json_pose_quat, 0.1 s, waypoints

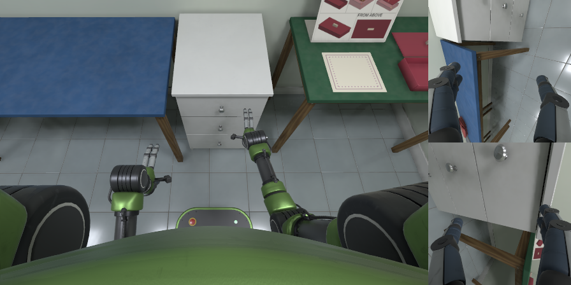R 584 -158 719, 88 1 -48, 48 0 88, 126, tips 0 -75 145, 12 75 147, -12 74 147. L 324 222 871, 69 0 -72, -72 1 -69, 126, tips 0 75 145, 12 -74 146, -12 -74 146. Base. Head 0 66. Camera 90 0 1610, 41 0 -91, 0 -100 0
{"right": {"position": [0.584, -0.158, 0.719], "rotation": [0.361, 0.605, 0.609, 0.363], "gripper": 0.126, "thumb": [0.000, -0.075, 0.145], "index": [0.012, 0.075, 0.147], "middle": [-0.012, 0.074, 0.147]}, "left": {"position": [0.324, 0.222, 0.871], "rotation": [0.263, -0.653, 0.660, -0.263], "gripper": 0.126, "thumb": [0.000, 0.075, 0.145], "index": [0.012, -0.074, 0.146], "middle": [-0.012, -0.074, 0.146]}, "base": [0.000, 0.000, 0.000], "head": [0.001, 1.153]}

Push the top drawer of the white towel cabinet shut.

{"right": {"position": [0.551, -0.166, 0.731], "rotation": [0.357, 0.608, 0.612, 0.359], "index": [0.012, 0.074, 0.147]}, "left": {"position": [0.324, 0.222, 0.870], "rotation": [0.262, -0.653, 0.660, -0.262]}, "base": [0.000, 0.001, -0.001], "head": [-0.001, 1.154]}
